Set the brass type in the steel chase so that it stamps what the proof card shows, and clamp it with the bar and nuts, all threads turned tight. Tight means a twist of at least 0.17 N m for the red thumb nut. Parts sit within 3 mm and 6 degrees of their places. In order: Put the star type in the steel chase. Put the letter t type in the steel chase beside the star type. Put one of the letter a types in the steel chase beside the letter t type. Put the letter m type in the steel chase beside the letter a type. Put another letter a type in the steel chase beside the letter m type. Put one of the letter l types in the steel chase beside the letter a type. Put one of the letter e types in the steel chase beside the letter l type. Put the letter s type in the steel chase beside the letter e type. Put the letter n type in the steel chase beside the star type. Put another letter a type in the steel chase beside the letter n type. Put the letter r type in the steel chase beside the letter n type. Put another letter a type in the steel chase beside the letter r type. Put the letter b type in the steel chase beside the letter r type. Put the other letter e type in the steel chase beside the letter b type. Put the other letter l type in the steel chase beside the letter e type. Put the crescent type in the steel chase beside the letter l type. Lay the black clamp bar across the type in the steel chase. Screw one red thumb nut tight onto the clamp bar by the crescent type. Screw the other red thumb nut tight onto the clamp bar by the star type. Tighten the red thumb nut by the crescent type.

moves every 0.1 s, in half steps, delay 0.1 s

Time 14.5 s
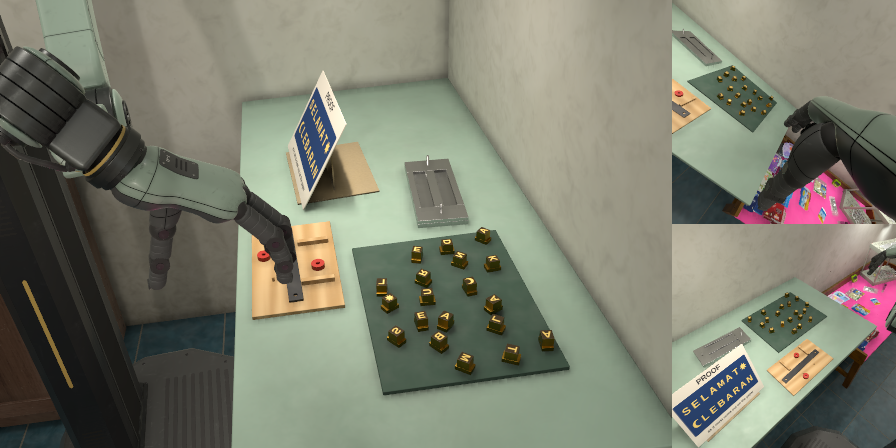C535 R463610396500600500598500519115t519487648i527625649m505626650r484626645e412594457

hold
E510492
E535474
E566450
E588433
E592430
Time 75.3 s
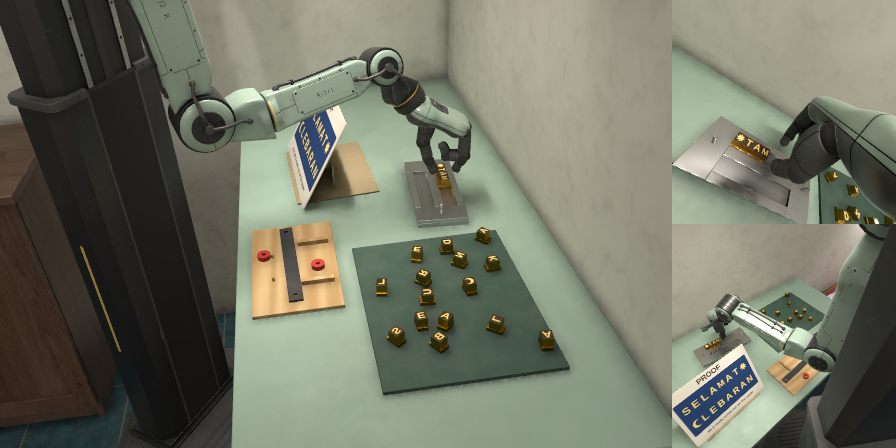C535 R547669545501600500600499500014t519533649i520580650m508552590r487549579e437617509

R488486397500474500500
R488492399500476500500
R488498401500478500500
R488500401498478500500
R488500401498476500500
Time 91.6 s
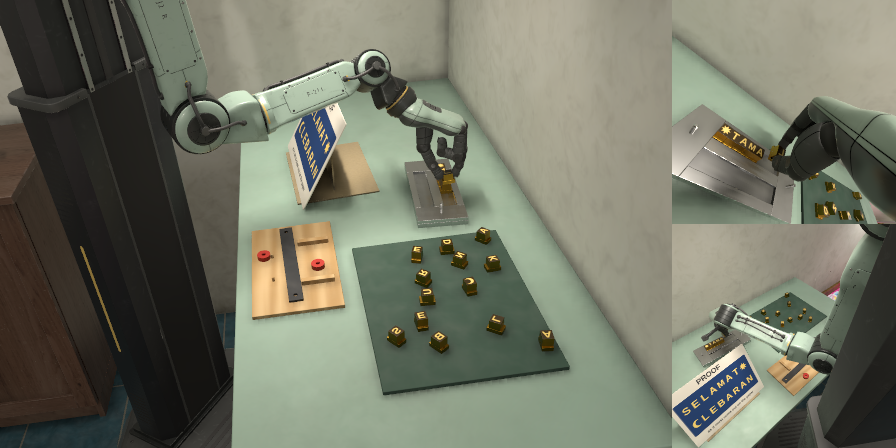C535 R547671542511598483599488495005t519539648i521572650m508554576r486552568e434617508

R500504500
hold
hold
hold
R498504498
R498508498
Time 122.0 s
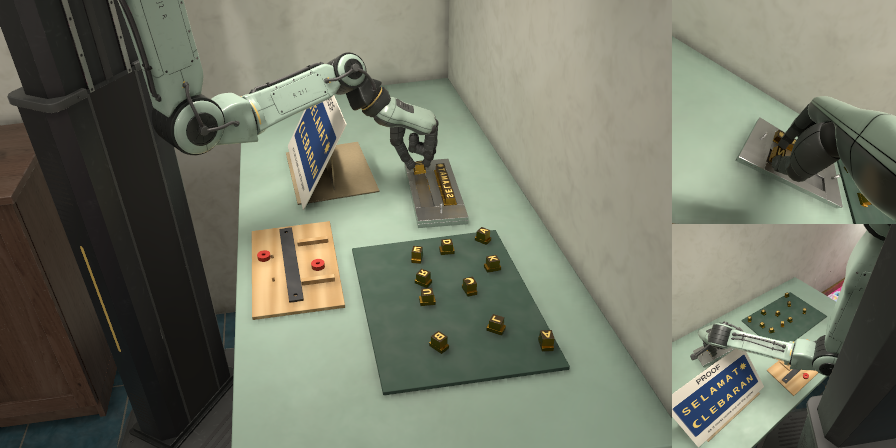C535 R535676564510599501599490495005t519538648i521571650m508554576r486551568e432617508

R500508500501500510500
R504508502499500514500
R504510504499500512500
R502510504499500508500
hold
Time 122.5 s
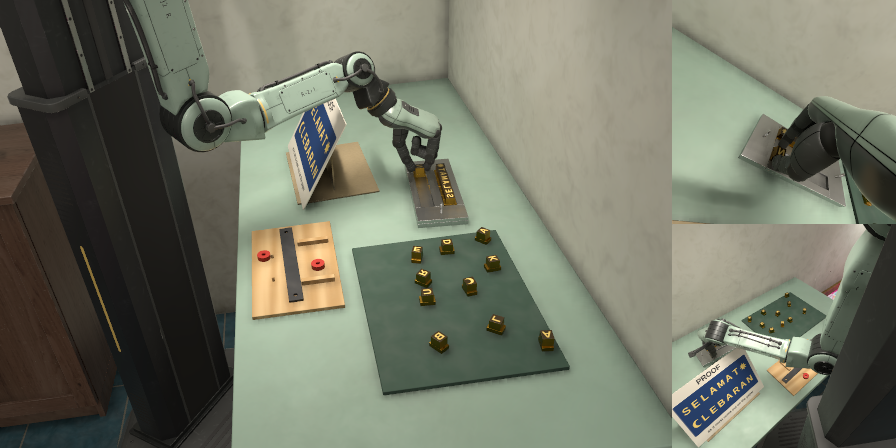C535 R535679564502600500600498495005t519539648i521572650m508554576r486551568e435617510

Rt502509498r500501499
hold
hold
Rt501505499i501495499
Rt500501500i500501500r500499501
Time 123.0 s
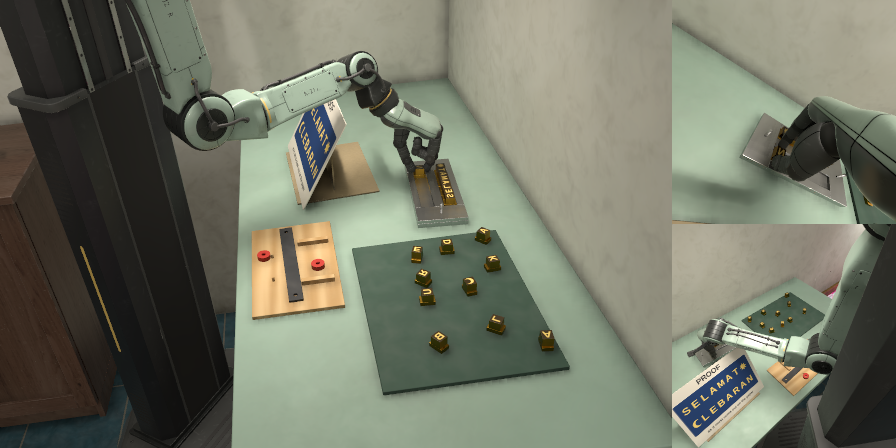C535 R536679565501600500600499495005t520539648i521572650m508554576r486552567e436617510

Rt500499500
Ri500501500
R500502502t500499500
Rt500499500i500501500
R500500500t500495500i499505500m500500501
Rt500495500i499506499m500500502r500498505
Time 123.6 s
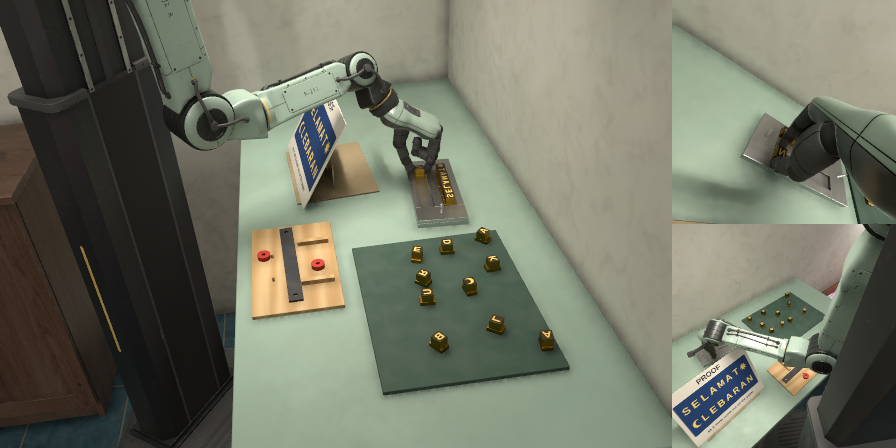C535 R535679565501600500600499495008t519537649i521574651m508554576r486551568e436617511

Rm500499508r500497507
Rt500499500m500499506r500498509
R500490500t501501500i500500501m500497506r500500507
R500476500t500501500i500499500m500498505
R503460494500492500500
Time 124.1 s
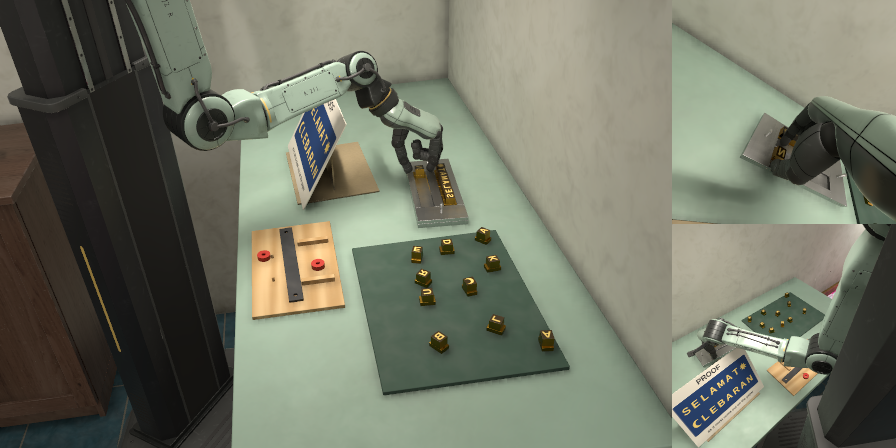C535 R535679565501600500600499495015t519532649i520580650m508552583r486548577e436617510

R506450479498478500500r500500501
R511454469498466500500m499501502
R514472462498460500500
R516484460496458500500
R514490460496456500500m500501502
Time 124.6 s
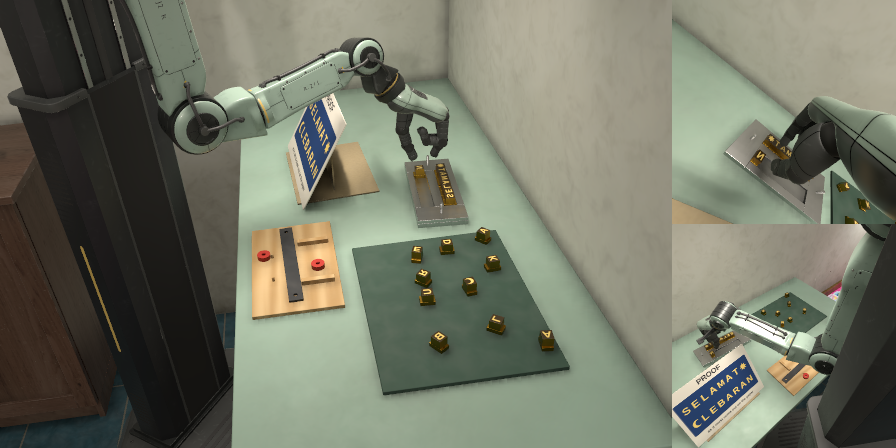C535 R538668559501600499598499518013t519533649i521579650m508551588r486549579e433617508

R514494460498456498500
R514498460498456498500m500501501
R514498458496456498500
R516498458498456496500
R516500458498454496500
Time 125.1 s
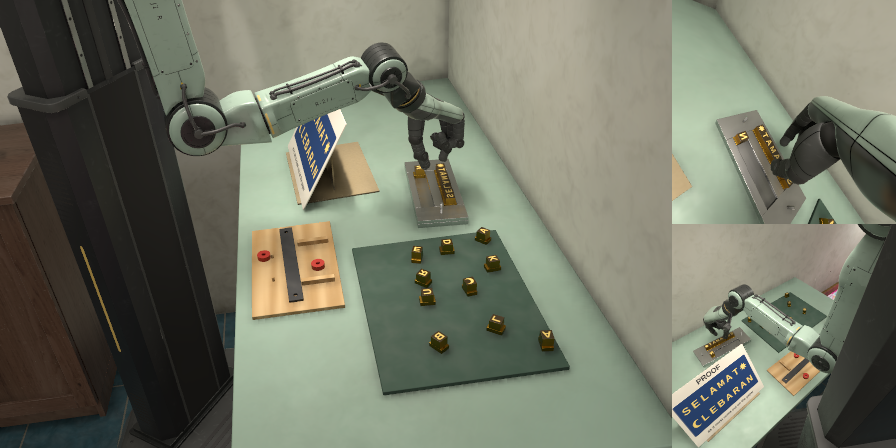C535 R542666548503600496582499557014t519533649i521579650m508552589r486549579e435617507

R516500456498452496500
R515502452498448498500
R519500448496446498500
R521500446496442496500
R520500444498438496500
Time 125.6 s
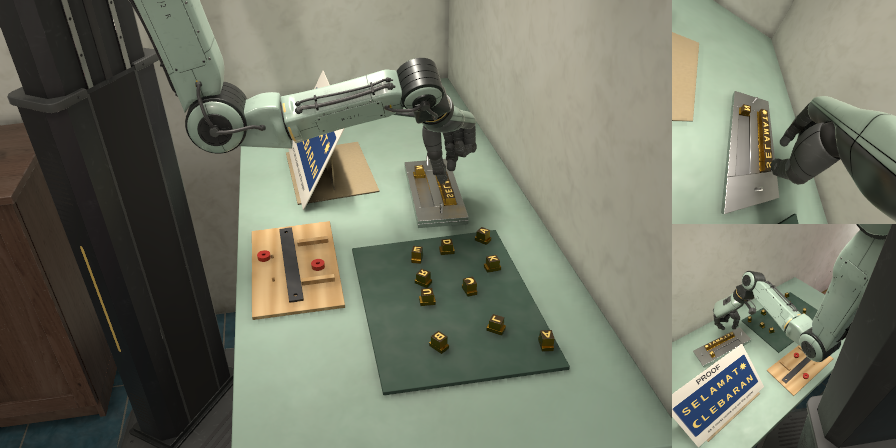C535 R547666535508600497546498589014t519533649i521579650m508552589r486549579e447616506

R522500439498436496500
R522500436498432496500
R523500433500430496500
R523500433500432498500
R522502439498436498500
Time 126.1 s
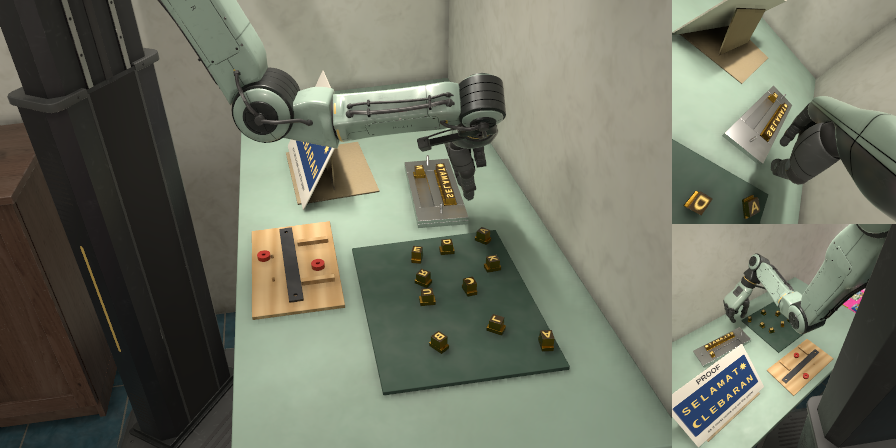C535 R554666519514599504485498599014t519533649i521579650m508552589r486549579e470608499

R521502446498442498500
R515506454500450498500
R512510463500460498500
R510516475498472500500
R507520485498484500500
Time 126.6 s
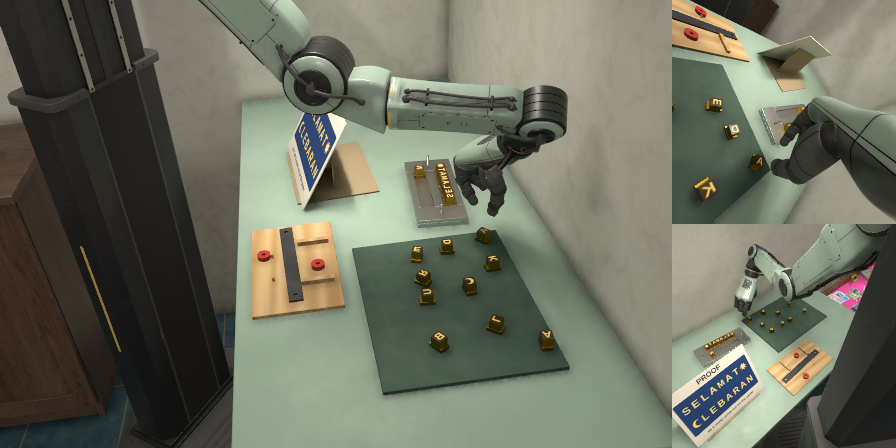C535 R559668505513598513438498579014t519533649i521579650m508552589r486549579e492594493

R501518494
R500508500498498500500
R500500500
hold
hold
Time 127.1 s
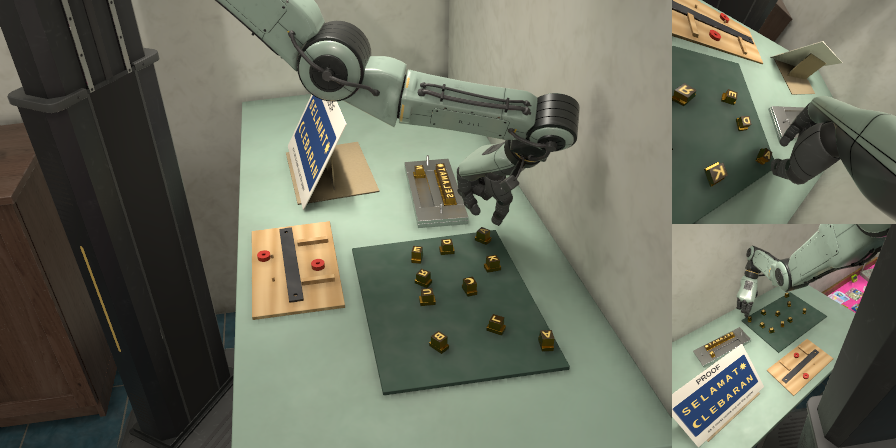C535 R560671503512598513432498573014t519533649i521579650m508552589r486549579e497590492

hold
R498508498
R496518498
R496526498
R498528498
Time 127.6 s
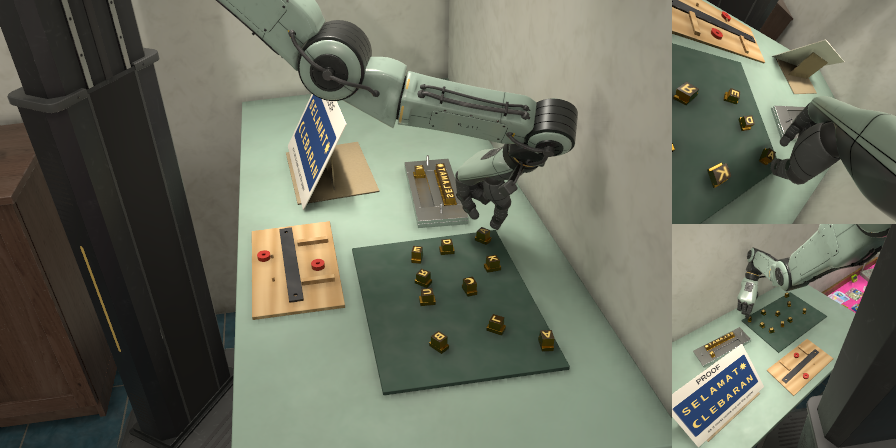C535 R559674503512598513432499573014t519533649i521579650m508552589r486549579e497590492

R500524498
R500518500t500501500i500499500
R500512500t500505500i500496500
R500506500t500508500i501492500
Rt500510500i501490500
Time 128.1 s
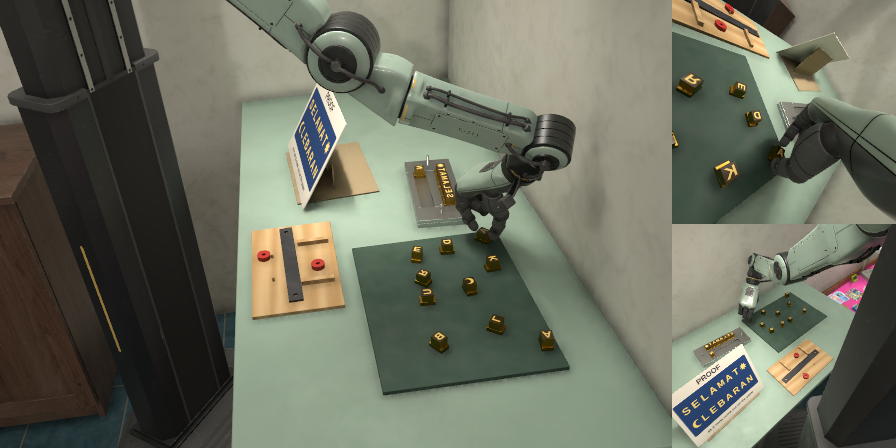C535 R559679503512598513432498574010t519536649i521577650m508552589r486549579e500586491

R500500500t500503499i500497499
Rt501505498i501496498m500500497r500500497
Rt501508497i501493497m500500496r500500496
hold
Rt501508498i501492498m500500496r500500497
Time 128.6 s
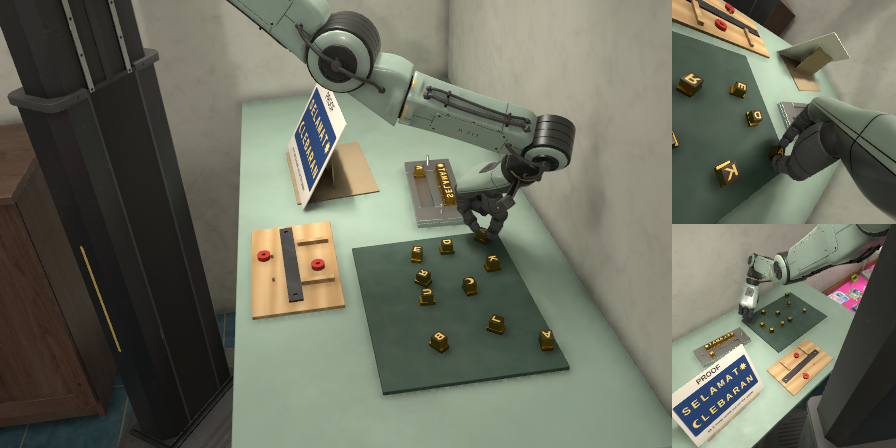C535 R559680503512598513432499574004t519540648i521573650m508552586r486549576e500586491

R500496500m500500496r500500497
R500484500m500500496r500500497
R500470500500502500500t501509498i501491498m500500496r500501497
R498460504500510500500m500500496r500501497
R495456509500518500500
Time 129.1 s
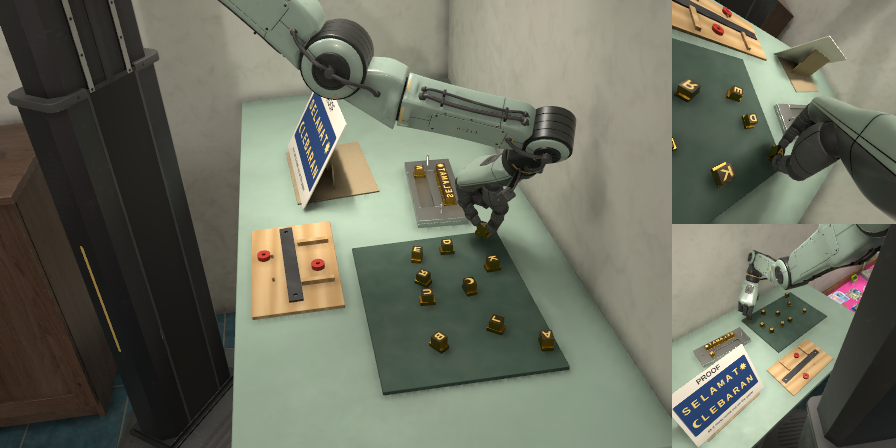C535 R559675503512598513434499575004t519540648i521573650m508553580r486549572e498589491

R491462515502532502500m500500497r500501497
R490474523504548502500
R487486529504558502500m500501498r500501498
R485492534504564502500
R485494536504570500500
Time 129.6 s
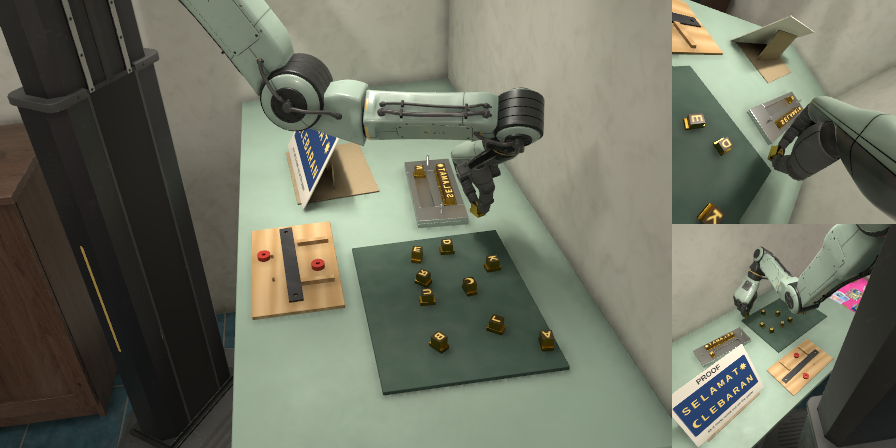C535 R557667508515598508469497595004t519540648i521573650m508553577r486551568e481602494

R484496538504572500500
R484498540504570500500
R484500544504570500500
R484502544504568498500
R484502542504566498500
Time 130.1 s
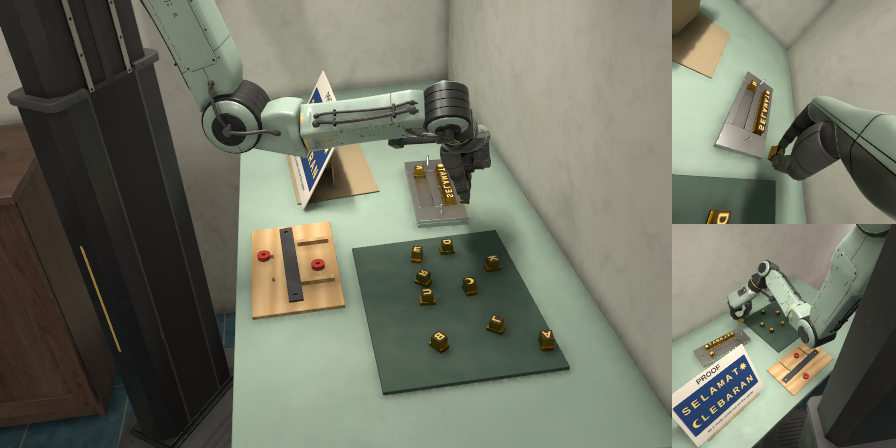C535 R552666519517599500535494594005t519540648i521573650m508554576r486551568e454614501

R484502542504562498500
R486500540502554496500
R486500538502548496500
R487502535502544496500
R487502535502540496500
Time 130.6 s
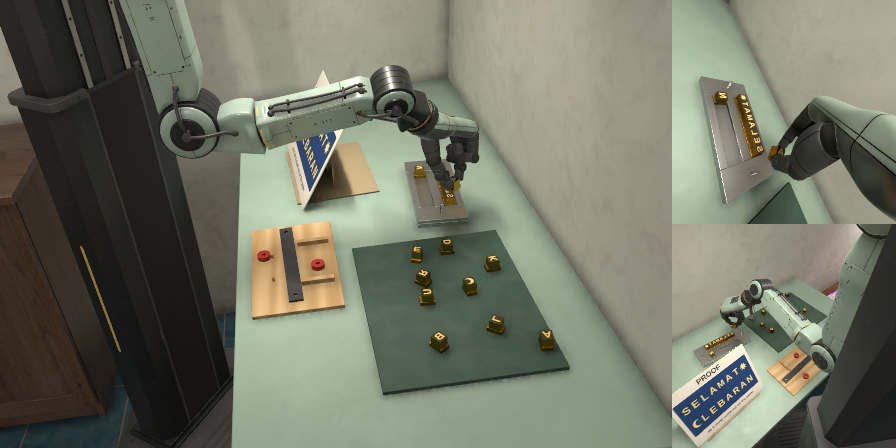C535 R548666529516598493577492563005t519540648i521573650m508554576r486551568e434617505

R485500536500538498500
R485500536500536498500
R488500537502536498500
R486500542502536498500
R484498544500534498500
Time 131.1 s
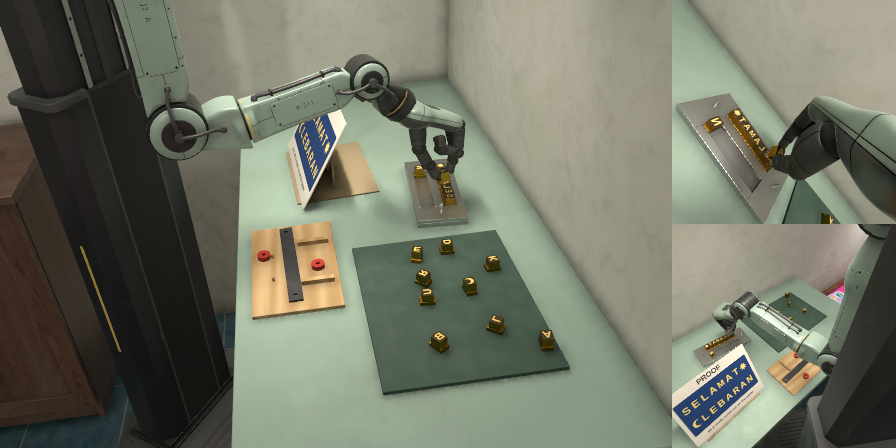C535 R544666539515598488594490531005t519540648i521573650m508554576r486551568e427617505

R483500546500534498500
R481500554502534498500
R476502565502532500500
R476508563500526500500
R481518552500516500500
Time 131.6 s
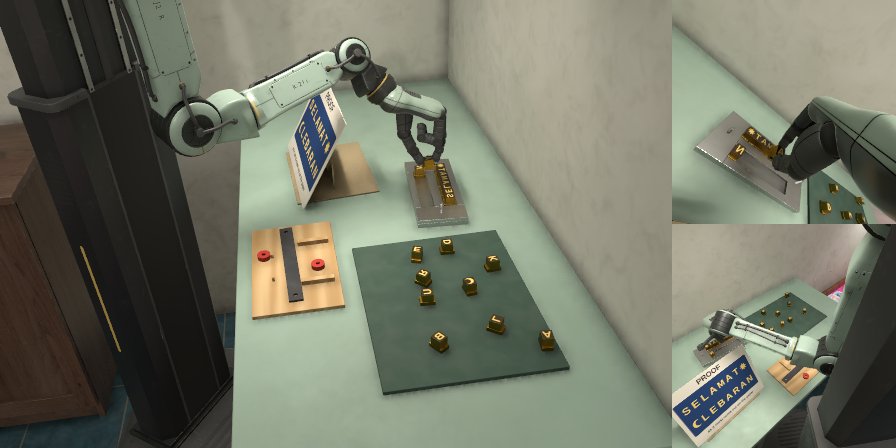C535 R538667554512598484599488500005t519540648i521573650m508554576r486551568e431617507

R489524533500508500500
R495524515
R498518502
hold
hold
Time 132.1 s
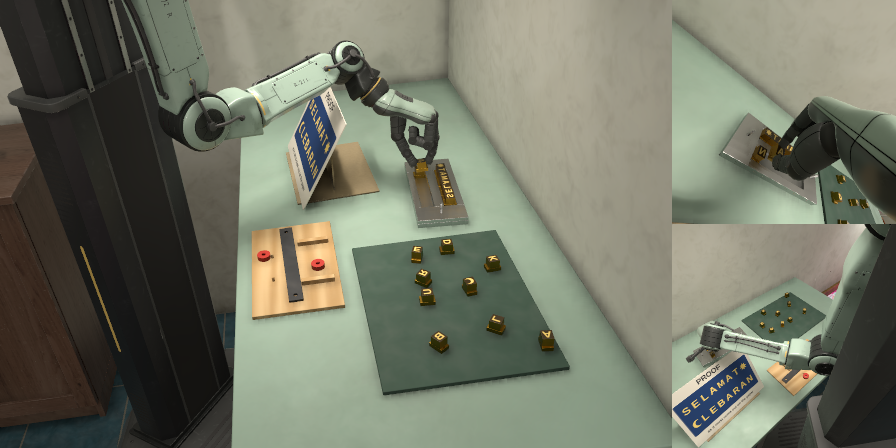C535 R536672560511598483599487495005t519540648i521573650m508554576r486551568e434617510

hold
R498502500
R498506498
R498510498
R500510498
R500510500
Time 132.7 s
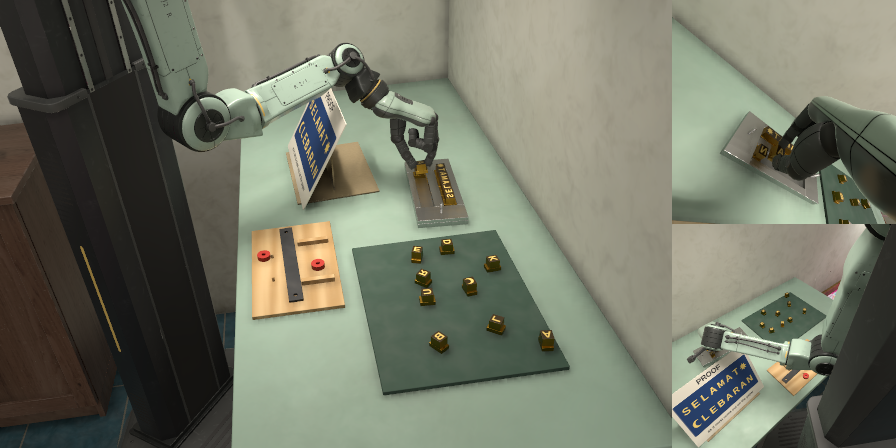C535 R535673560511598483599488495005t519540648i521573650m508554576r486551568e434617510

R500510502
R500510502
R500508500
R498508500500500502500
R496508500500500504500
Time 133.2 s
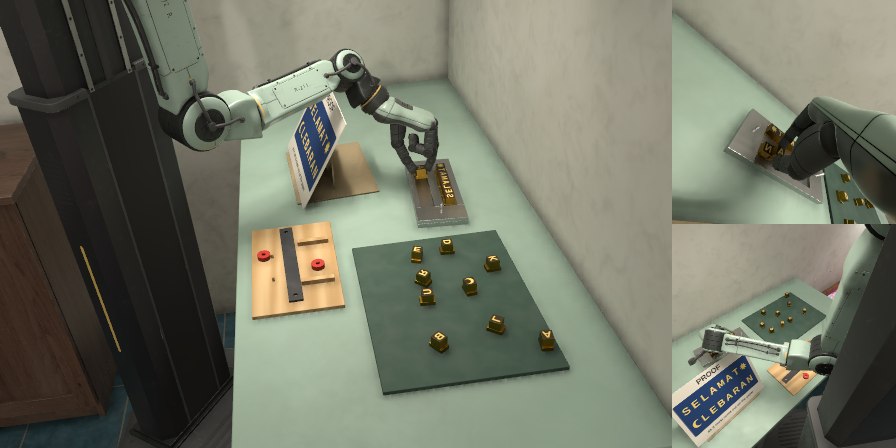C535 R535676560511598483599488495005t519540648i521573650m508554576r486551568e434617510

R500508500501500508500
R504506502501500512500
R506506503499500512500
R504506504499500510500
R502504504501500506500
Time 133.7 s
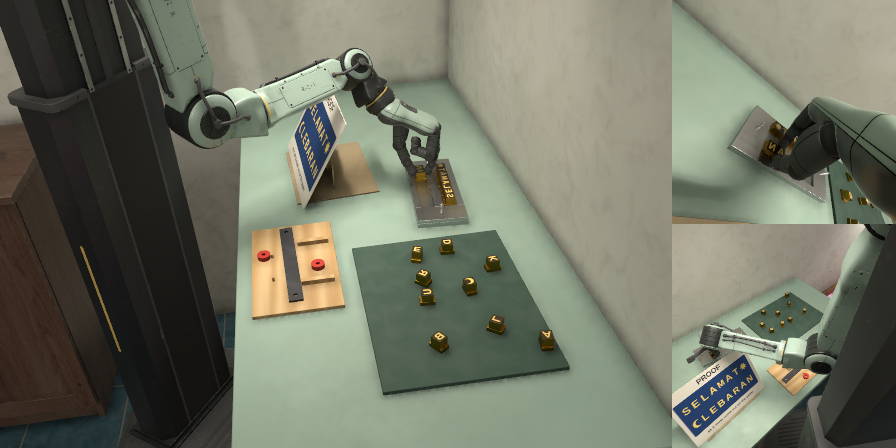C535 R535679560503598483600496495005t519540648i521573650m508554576r486551568e437617512

hold
hold
R500502500t501508498r500501499
Rt500503499i500496499
Rt500499500i500501500r500499500
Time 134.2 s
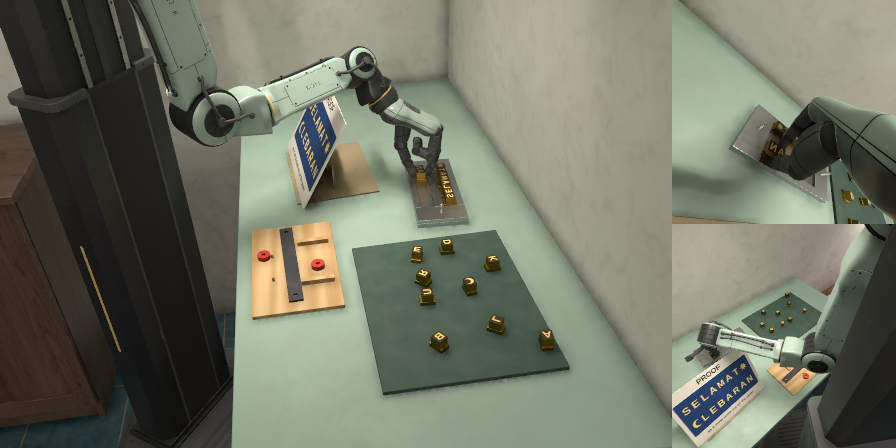C535 R536679560501599483600498495005t519540648i521573650m508554576r486551568e438616513

Rr500499501
Ri500501500
Rt500499500i500501500
Rt500498500i499502500
Rt500495500i499505500m500500502r500500502
Rt501496500m500499506r500498506
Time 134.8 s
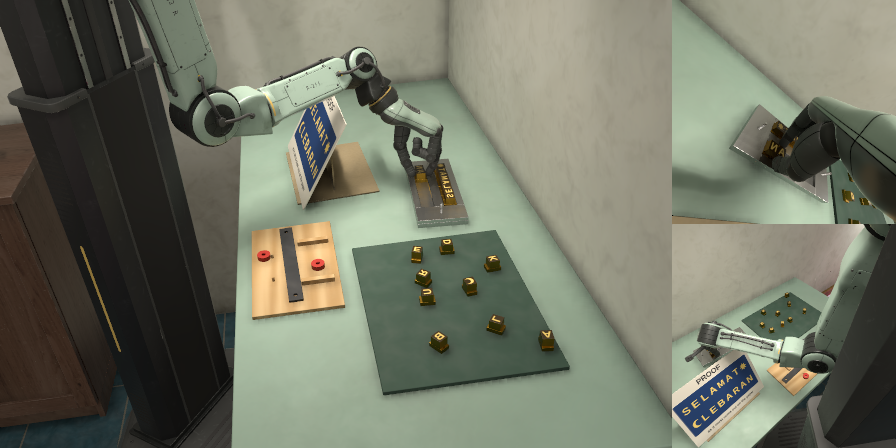C535 R536679561501599483600498495009t519537649i521576650m508554576r486551568e438616513

R500500500i500502500m500499505r500499506
Rm500499508r500499507
R500488500m500500506r500499506
R500472500m500500506
R496458482500504500500
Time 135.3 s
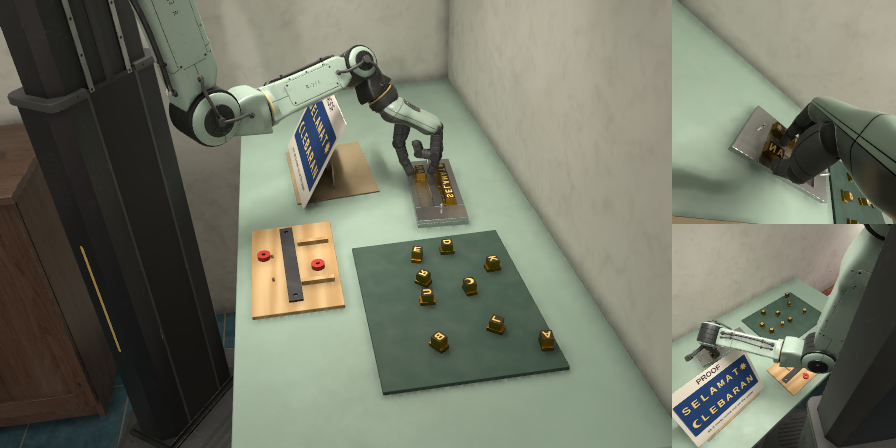C535 R536677561501599483600498495013t519534648i521579650m508552586r486548578e438616513

R494450460502508500500m500500503r500500501
R493456428504514500500
R488470399506522501500
R486484385506526499500
R486494381504526500500
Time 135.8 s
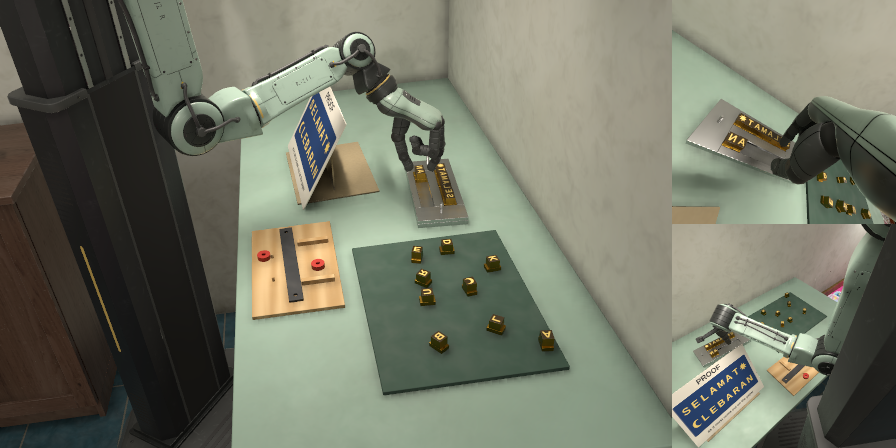C535 R534667543499599488598499481013t520533649i521579650m508552590r486548579e432617507

R486498379504528500500
R486500379506528497500
R484502377504528498500
R484502377504526498500
R486502379504526498500
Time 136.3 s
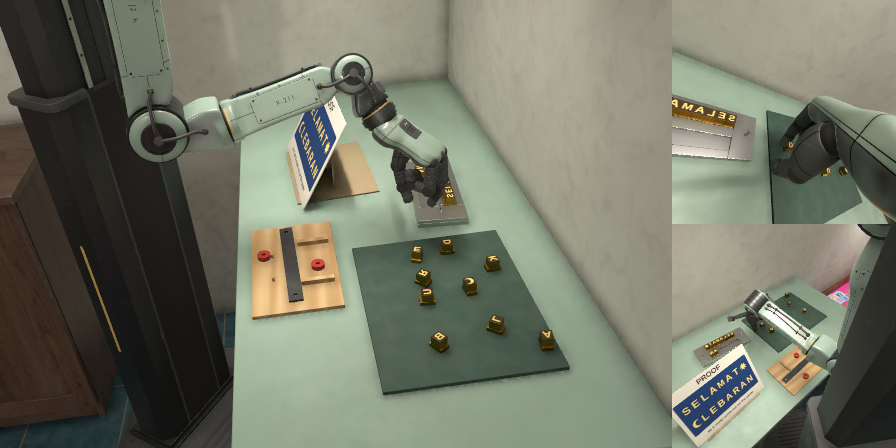C535 R530666509498600495590500457013t520533649i521579650m508552590r486548579e419617503

R486502381504528498500
R487502393502526496500
R488504403502522496500
R490510419500518498500
R491516435500514498500
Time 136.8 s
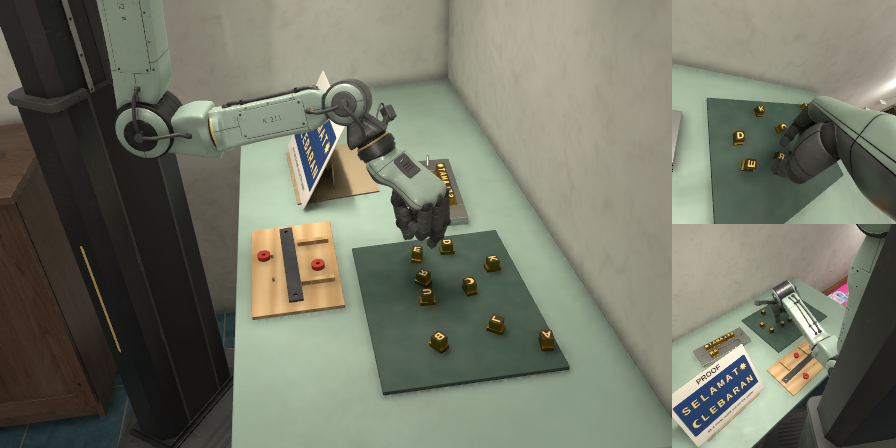C535 R527667480500600500579501438013t520533649i521579650m508552590r486548579e416616507

R494520458500510498500
R498524480
R499516492
R500506498
R500502500
